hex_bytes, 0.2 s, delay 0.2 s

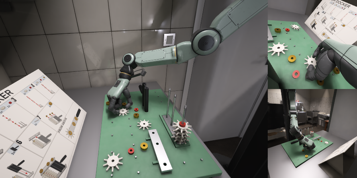R -72 393 518, 14 98 -16, -75 0 -66, 23, tips 22 27 129, 22 85 130, 8 53 88, -13 48 79. Base. Camera 422, -2 46 89, 100 4 0

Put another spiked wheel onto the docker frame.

7FB800808800800800CB3800800800800800800800800800800800800800800800
